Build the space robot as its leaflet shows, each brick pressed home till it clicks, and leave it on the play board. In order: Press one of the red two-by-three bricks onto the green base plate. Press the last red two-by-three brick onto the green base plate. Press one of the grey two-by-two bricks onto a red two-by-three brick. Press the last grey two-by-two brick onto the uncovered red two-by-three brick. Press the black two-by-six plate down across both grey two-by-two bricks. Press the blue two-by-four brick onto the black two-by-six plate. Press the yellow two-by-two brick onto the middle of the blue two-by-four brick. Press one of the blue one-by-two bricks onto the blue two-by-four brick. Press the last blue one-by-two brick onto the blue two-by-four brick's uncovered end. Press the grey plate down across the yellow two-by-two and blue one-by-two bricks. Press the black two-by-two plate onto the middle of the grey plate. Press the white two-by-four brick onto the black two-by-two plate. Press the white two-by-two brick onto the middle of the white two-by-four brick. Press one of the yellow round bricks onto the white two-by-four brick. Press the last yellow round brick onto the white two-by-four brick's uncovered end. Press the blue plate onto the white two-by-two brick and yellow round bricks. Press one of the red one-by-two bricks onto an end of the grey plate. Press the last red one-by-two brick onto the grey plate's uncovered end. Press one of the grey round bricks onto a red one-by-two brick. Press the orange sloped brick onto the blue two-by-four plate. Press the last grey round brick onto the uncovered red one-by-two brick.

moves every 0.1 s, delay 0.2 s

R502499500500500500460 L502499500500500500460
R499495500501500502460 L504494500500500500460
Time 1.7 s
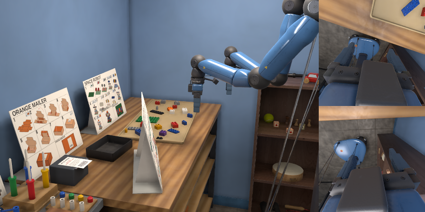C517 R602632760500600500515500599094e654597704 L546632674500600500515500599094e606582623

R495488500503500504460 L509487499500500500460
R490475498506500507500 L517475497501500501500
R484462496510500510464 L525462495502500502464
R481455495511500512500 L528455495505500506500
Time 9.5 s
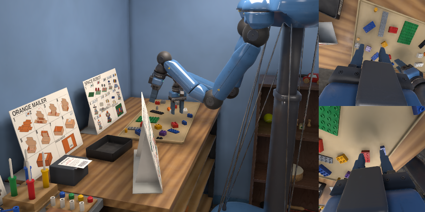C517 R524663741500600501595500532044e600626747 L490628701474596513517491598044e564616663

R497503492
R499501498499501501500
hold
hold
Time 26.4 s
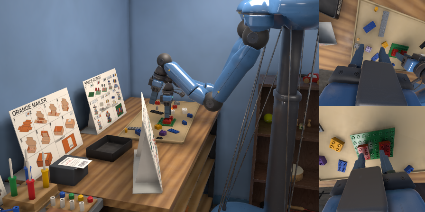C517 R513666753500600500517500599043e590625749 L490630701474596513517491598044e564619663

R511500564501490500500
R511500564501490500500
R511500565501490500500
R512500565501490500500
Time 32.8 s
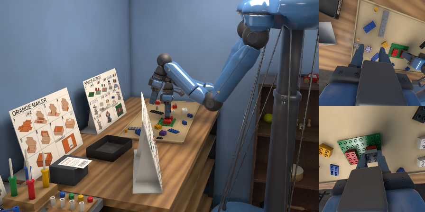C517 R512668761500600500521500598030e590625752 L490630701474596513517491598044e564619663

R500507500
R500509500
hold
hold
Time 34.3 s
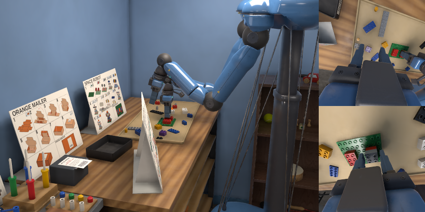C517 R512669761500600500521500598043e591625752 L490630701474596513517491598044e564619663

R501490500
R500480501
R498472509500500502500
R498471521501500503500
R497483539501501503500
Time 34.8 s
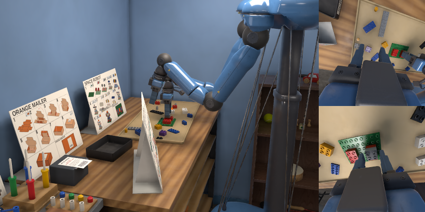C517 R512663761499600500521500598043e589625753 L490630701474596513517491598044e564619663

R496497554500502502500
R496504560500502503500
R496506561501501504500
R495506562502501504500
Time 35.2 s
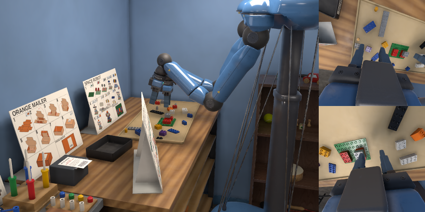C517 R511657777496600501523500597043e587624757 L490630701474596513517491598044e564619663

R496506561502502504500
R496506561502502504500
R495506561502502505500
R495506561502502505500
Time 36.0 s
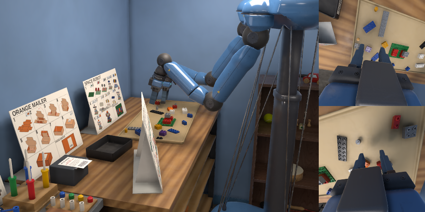C517 R508663831484599504528500596043e580615780 L490630701474596513517491598044e564619663

R497504545502501504500
R497502532
R498501519
R499500508
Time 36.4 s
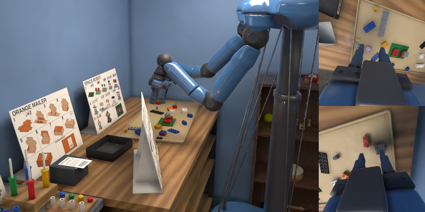C517 R507666857478597507530500595043e575602796 L490630701474596513517491598044e564619663

hold
hold
hold
R502505499500498501500
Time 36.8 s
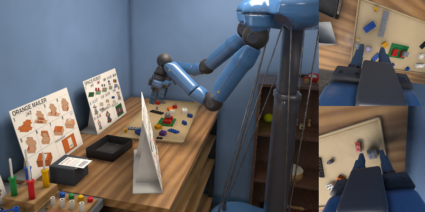C517 R506666860477597507530500595043e574600798 L490630701474596513517491598044e564619663

R504510498500496501500
R504516498500497500500
R502518499500498500500
R501515499
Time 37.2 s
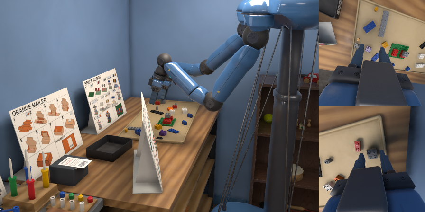C517 R507669859476597507526500596043e575601798 L490630701474596513517491598044e564619663

R501509500
R500504500
hold
hold
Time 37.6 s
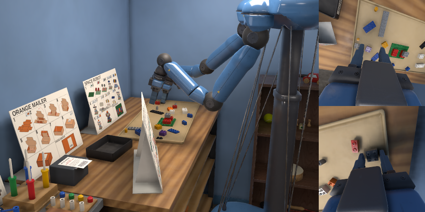C517 R508675859476597506525500597043e575600798 L490630701474596513517491598044e564619663

R501500499500500500460
R501500499500500500460
R500500500500500500460
hold
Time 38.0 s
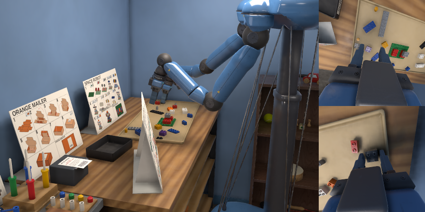C517 R508675859476597506525500597043e575600798 L490630701474596513517491598044e564619663

R500499500500500500469
hold
hold
hold
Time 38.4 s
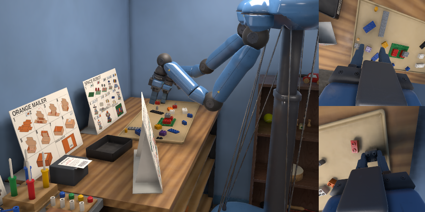C517 R508675859476597506525500597030e575600798 L490630701474596513517491598044e564619663

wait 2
R500490499
R500479495
R501475481
R502477464
R502485449500499500500
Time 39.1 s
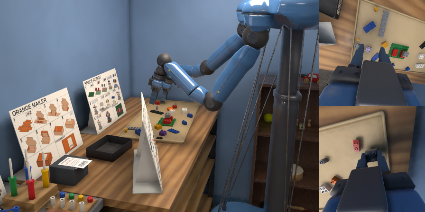C517 R508669857476597506525500597030e577605794 L490630701474596513517491598044e564619663

R501493439
R501498436
R502499436499499499500
R502498436
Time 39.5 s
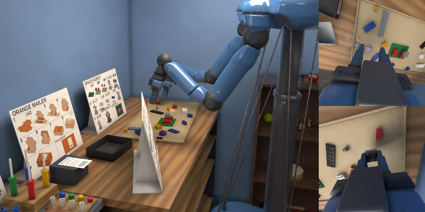C517 R508663838476597507525499597030e582615782 L490630701474596513517491598044e564619663

R502498436499499500500
R502498436
R502498436
R502498436500499500500
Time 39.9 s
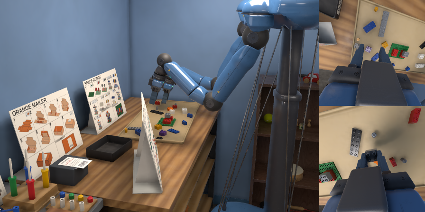C517 R509662807476597506524499597030e592624764 L490630701474596513517491598044e564619663

R501498436
R501498436499499500500
R502498437
R502497437499499500500
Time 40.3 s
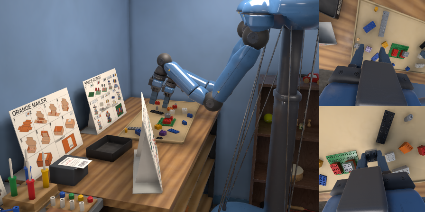C517 R509661779476597507523499597030e597627754 L490630701474596513517491598044e564619663

R502499440
R501505450
R501512463
R500515480
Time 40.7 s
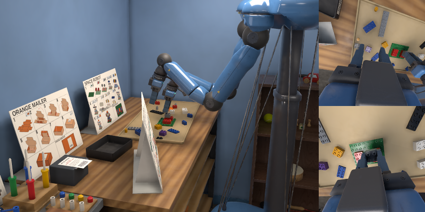C517 R509660752476597506522499598030e600628748 L490630701474596513517491598044e564619663

R500514493
R500509499
R500503500500499500500
hold
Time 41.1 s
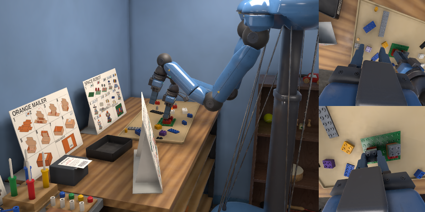C517 R509666745476597505522500598030e601628747 L490630701474596513517491598044e564619663

hold
R500500500
R500501501
hold
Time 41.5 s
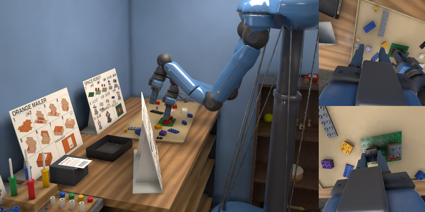C517 R509667745476597505521500598030e601628747 L490630701474596513517491598044e564619663

R500502500
hold
R501502500
R500503500
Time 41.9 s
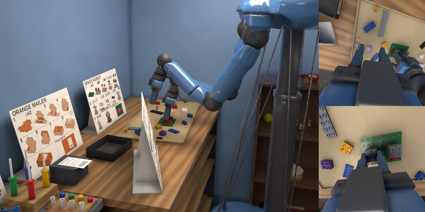C517 R509667745476597505521500598030e601628747 L490630701474596513517491598044e564619663

R500505500
R500507500
R500508500
R500508500
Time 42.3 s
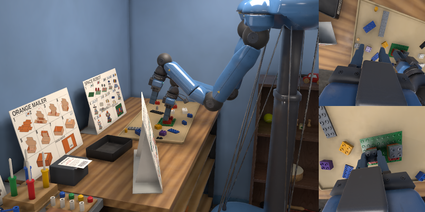C517 R509668745475597506521500598030e601628747 L490630701474596513517491598044e564619663

hold
hold
R500504500
R500501500500500499513
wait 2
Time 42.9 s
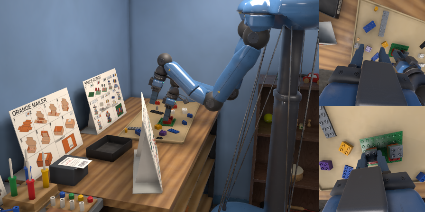C517 R509669745475597505521500598030e601629747 L490630701474596513517491598044e564619663

hold
hold
hold
R500498500
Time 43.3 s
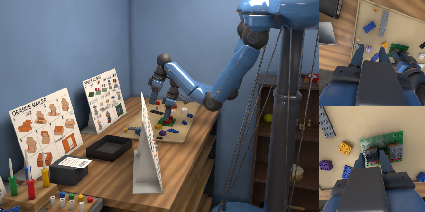C517 R509669745476597505521500598043e601629747 L490630701474596513517491598044e564619663

R500489500
R500479502
R498472510499502499500
R495472521499505497500
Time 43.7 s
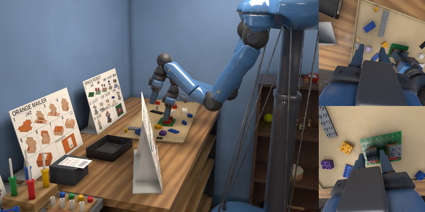C517 R509664745476597505521500598043e600628747 L490630701474596513517491598044e564619663

R491486537499509495500
R487503552498512494500
R485511558498514493500
R485512560498514493500
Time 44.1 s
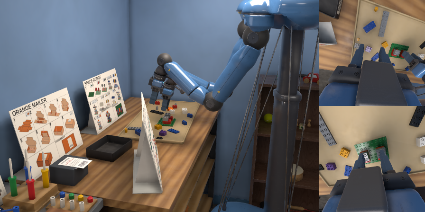C517 R506658761483598505533501594043e591626751 L490630701474596513517491598044e564619663

R486512560497514494500
R486511558497513494500
R487510552497512494500
R489508544498511496500
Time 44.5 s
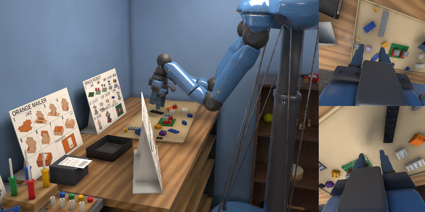C517 R499664787495600503552500585043e578619762 L490630701474596513517491598044e564619663

R492506531499508497500
R495503519499504498500
R498501508500502500500
hold
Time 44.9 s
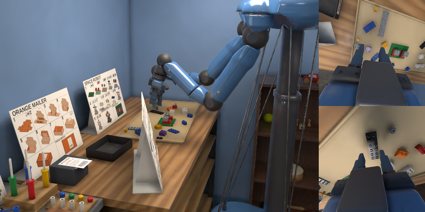C517 R496667802500600500562500579043e569611771 L490630701474596513517491598044e564619663

hold
hold
R500506500
R501513500
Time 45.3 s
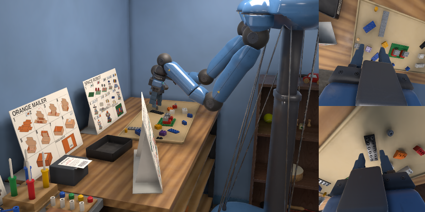C517 R496667802500600500563500578043e569611771 L490630701474596513517491598044e564619663

R501518500
R501520500
R500516499
R500510499
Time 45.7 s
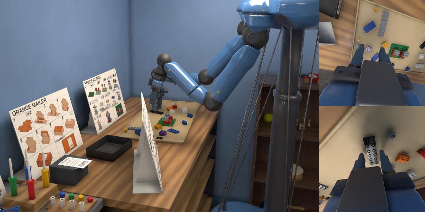C517 R496674802500600500563500578043e570611771 L490630701474596513517491598044e564619663

R500505500
hold
hold
R501499500500500500460
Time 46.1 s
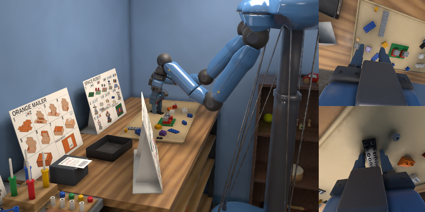C517 R496677802500600500563500578043e569611771 L490630701474596513517491598044e564619663

R501499500500500500460
R500500500500500500460
hold
R500499500500500500460
R500499500500500500469
hold
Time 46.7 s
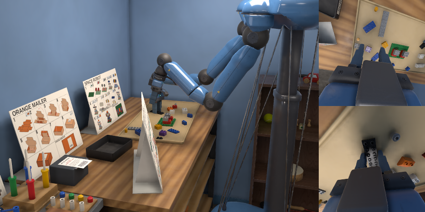C517 R496677802500600500563500578032e569611771 L490630701474596513517491598044e564619663

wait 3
R501492498500501500500
R502484495500503500500
R505481484500510500500
R509481471500518500500
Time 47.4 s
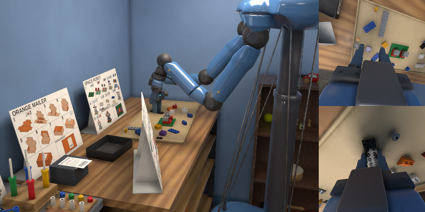C517 R496674802500600500564500577031e570612770 L490630701474596513517491598044e564619663

R513481459500526499500
R515481451499531499500
R516482447499533500500
R517485447500534500500
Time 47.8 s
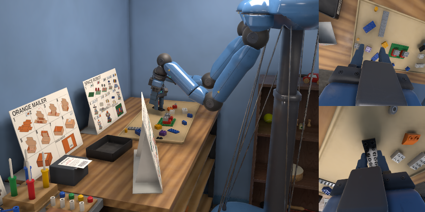C517 R500667790500600501581500559031e575617764 L490630701474596513517491598044e564619663

R517490447499534499500
R516496449499532499500
R513500458500527500500
R510503468500520500500
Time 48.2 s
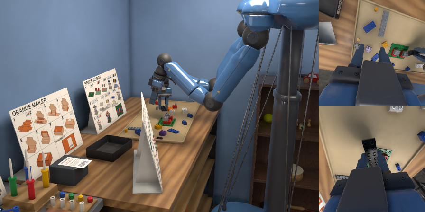C517 R506660767500600500599500512031e583622755 L490630701474596513517491598044e564619663

R506507482499512500500
R502510493499505500500
R500508498
R500502500
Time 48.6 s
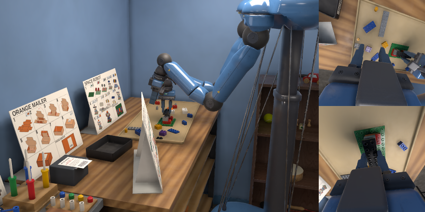C517 R511662753500600501598500481031e588624750 L490630701474596513517491598044e564619663

hold
hold
R500500500
R500501500
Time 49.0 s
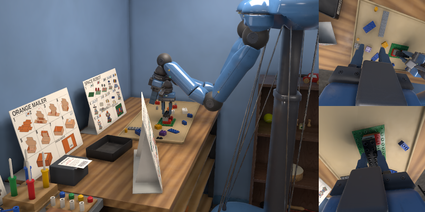C517 R511664753500600500598500480031e588625750 L490630701474596513517491598044e564619663

R500502501
hold
R500502500
R500502499
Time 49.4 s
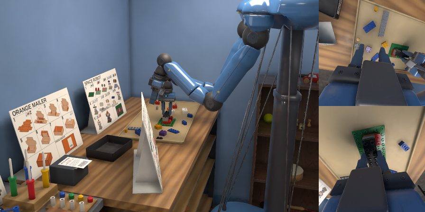C517 R511664753500600500598500480031e588625750 L490630701474596513517491598044e564619663

R500503500
R500505500
R500508500
R500512500
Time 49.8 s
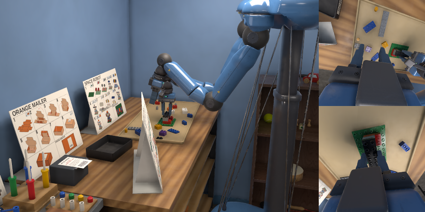C517 R511665753500600500598500480031e588625750 L490630701474596513517491598044e564619663

hold
R501511500
hold
hold
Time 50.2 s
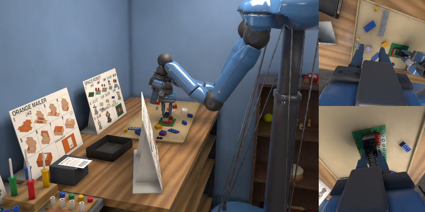C517 R511666753499600500598501480031e589625750 L491630701474596513517491598044e564619663

R501505500
R500501500500500499512
hold
hold
hold
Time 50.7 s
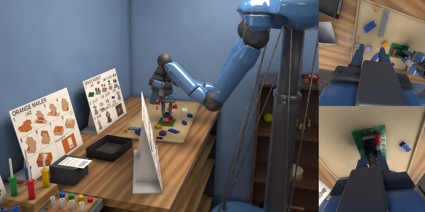C517 R511666753500600500598500480031e589625750 L490630701474596513517491598044e564619663

R501497500 L500501500499501499500
R501490500 L497508501497504496500
R501483503 L493516501494509493500
R505484512500500501500 L489527501491515488500
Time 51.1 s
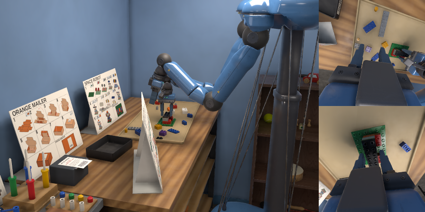C517 R511665753500600500598500480043e588625750 L490631701476596512519492598044e563618663

R509487521500500502500 L486535501489520484500
R515490531500500503487 L482540502491523486500
R521492543501500504500 L477544503495526494500
R526493552502500504500 L477545504499527499500
